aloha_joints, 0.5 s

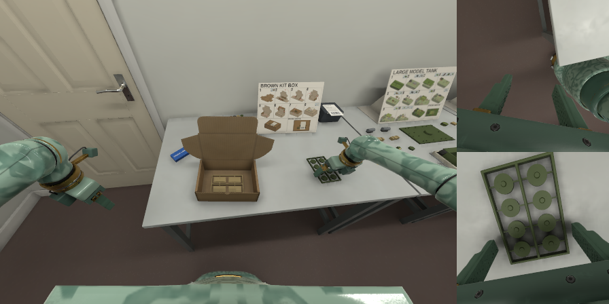R joints 58 57 -71 70 94 -72 24, 518 -450 824, 16 2 -99, 15 -99 0, 109. L joints 1 66 1 128 113 -127 59, 326 387 954, 0 0 -100, -34 -94 0, 60. Torso joints 365. Base. Head 0 49. Camera 135 0 1399, 66 0 -75, 0 -100 0
[0.026, 1.149, 0.011, 2.232, 1.976, -2.213, 1.036, 0.54, 1.004, 0.988, -1.237, 1.225, 1.645, -1.253, 0.418, 0.99, 0.365, 0.000, 0.000, 0.000, 0.002, 0.849]

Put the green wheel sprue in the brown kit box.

[0.026, 1.149, 0.011, 2.232, 1.976, -2.213, 1.036, 0.54, 0.994, 0.974, -1.237, 1.203, 1.636, -1.237, 0.404, 0.95, 0.365, 0.000, 0.000, 0.000, 0.003, 0.849]
